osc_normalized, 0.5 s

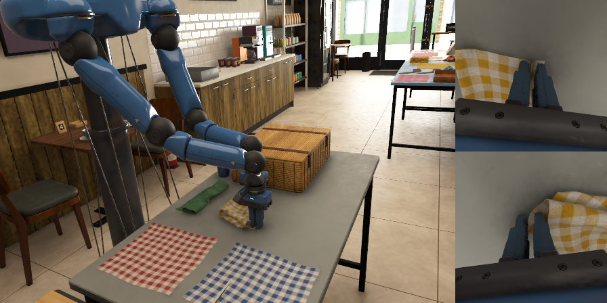R 599 -65 813, -1 0 -100, -100 1 1, 13. L 530 68 814, 1 0 -100, 100 -1 1, 11. Base. Camera 1058 -974 1451, -49 80 -34, 87 49 -7

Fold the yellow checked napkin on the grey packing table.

[0.019, -0.004, 0.000, 0.000, 0.000, 0.000, 1.00, -0.045, 0.001, 0.000, 0.010, 0.004, 0.000, 0.89, 0.000, 0.000, 0.000]
